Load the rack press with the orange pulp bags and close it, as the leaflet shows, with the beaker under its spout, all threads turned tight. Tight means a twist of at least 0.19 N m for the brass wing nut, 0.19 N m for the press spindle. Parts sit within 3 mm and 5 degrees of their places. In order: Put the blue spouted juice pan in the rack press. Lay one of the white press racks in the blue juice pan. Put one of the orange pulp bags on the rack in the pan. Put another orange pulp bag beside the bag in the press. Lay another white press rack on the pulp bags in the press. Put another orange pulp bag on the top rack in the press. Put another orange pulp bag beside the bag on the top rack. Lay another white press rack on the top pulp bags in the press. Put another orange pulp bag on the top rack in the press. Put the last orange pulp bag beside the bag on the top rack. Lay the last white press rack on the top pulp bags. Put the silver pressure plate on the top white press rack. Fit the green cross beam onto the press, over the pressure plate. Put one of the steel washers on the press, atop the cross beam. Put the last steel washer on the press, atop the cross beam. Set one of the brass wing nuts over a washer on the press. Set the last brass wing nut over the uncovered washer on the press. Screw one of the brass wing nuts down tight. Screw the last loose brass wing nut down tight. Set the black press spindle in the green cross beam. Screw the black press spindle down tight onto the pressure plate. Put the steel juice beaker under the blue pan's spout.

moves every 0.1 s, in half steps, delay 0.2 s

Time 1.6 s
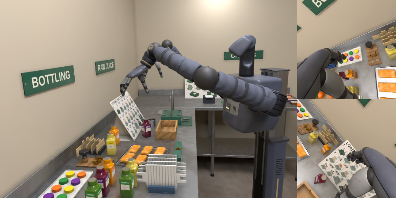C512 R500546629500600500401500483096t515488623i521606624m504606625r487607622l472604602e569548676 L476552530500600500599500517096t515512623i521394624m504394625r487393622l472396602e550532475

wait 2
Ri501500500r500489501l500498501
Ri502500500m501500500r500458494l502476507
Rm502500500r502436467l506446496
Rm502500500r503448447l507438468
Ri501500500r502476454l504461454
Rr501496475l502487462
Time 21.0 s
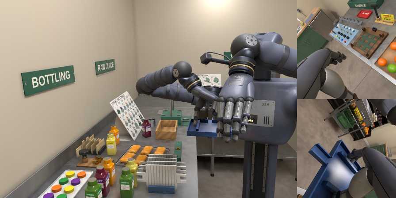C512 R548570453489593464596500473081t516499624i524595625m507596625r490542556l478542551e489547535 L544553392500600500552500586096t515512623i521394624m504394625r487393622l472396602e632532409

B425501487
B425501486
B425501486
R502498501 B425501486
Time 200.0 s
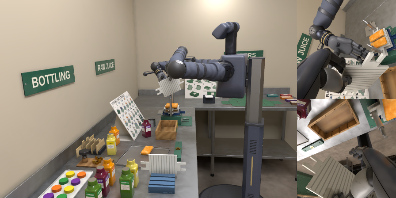C512 R523565662527508404529594516096t515476616i521617617m504618618r487618615l473614595e578537734 L530554649470595504520510402000t513461623i524447625m505446626r490457556l478458551e529529548

R510510461485504489500
R513512443479504485500e493554488
R514510441485502489500e494548486
R513504450492502493500e495526488 Le502494499
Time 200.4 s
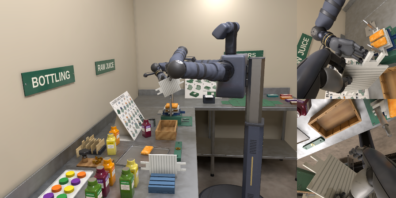C512 R524567657525500403534594508096t515476616i521617617m504618618r487618615l473614595e578543733 L530554649470595504520510402000t514461623i524446625m505446625r490457556l478458551e529529548

R513498458
R509498471
Lt506470485i496517492
hold
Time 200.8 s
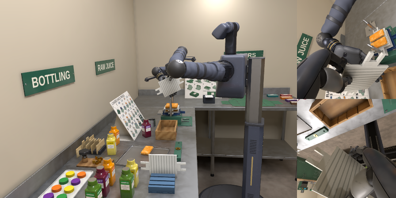C512 R526567648524493403538592503096t515476616i521617617m504618618r487618615l473614595e577547731 L530554649470595504520510402000t514461623i524446625m505446625r490457556l478458551e529528548

R499500502t500502502i500495503m500495503r500496503l499496503
Rt500505503i500494503r500495503l499495504
Rt500505503i500494503m500495503r500495503l499492506
Rt500504502i499500500m500495503r500495503l500492505
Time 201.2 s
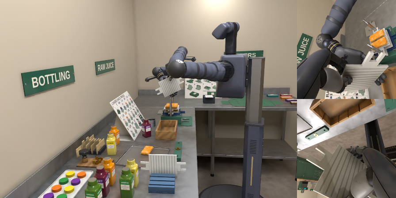C512 R527567646524493403538592503096t515476617i521615619m504616620r487616616l473611598e577547731 L530554649470595504520510402000t514461623i524446625m505446625r490457556l478458551e529528548

Rt500501500i500501500m500495503r500496503
Rt500497499m500495503r500496503
Rt500497498m500495502r500499500l500499500
Rm500495501
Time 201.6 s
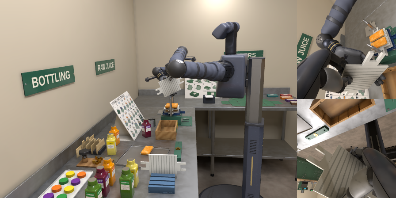C512 R527567646524493403538592503096t515480619i521614619m504610624r487611620l472602604e577547731 L530554649470595504520510402000t514461623i524446625m505446625r490457556l478458551e529528548

Rm500495501r500500499l500501499
Rt500506502i500498500m500501499l499506496
Rt500511504i500496501m500500499
Rt500515505i500493502m500499500r500499500l500504498
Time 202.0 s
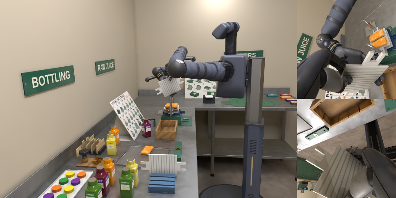C512 R527567646524493403538592503096t515477617i521614620m504606625r487611619l472601603e577547731 L530554649470595504520510402000t514461623i524446625m505446625r490457556l478458551e529528548

Rm500496501
Ri500493503m500494502r500497501 Lt507470485m499517490
Rt499507502
hold
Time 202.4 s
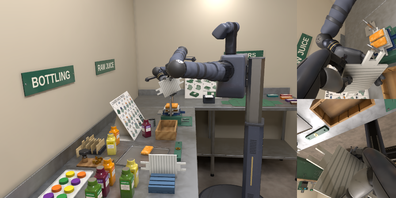C512 R527567646524493403538592503096t516485621i521613619m504609624r487612618l472607601e577547731 L530554649470595503520510402000t515461623i524446625m505446625r490457556l478458551e529528548

hold
hold
Lt502484494i498509497m498508496
Lt499500500i500501500m499500500
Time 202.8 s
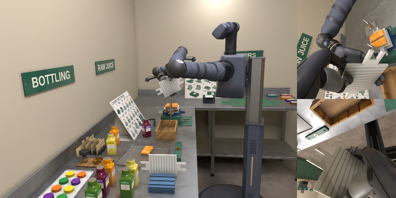C512 R527567646524493403538593503096t515484621i521613620m504608624r487612619l472606601e577547731 L530554649470595503520510402000t516461624i524446625m508447625r490457556l478458551e529528548

Lt500501500i500499500m500499500
Lt500502500i500497500m501497500
Rt499506501 Lt501503499i500496499m501496499
Lt500507500i500492500m500490500r500501502l500501501
Lt500507500m499492500r500503503l501503503
